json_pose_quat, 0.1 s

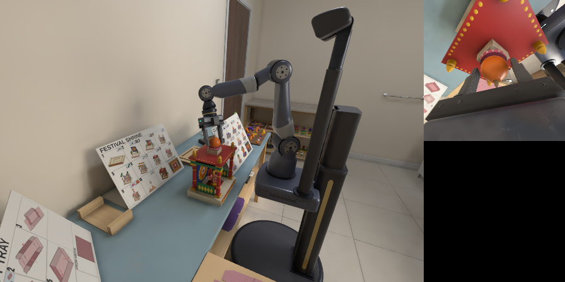R 364 238 268, -29 18 -94, -51 -86 -1, 68. Base. Camera 32 1024 632, 37 -84 -39, -91 -41 3
{"arm": {"position": [0.364, 0.238, 0.268], "rotation": [0.051, -0.950, 0.258, 0.169], "gripper": 0.068}, "base": [0.000, 0.000, 0.000]}

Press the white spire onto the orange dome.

{"arm": {"position": [0.364, 0.238, 0.280], "rotation": [0.052, -0.951, 0.256, 0.166]}}
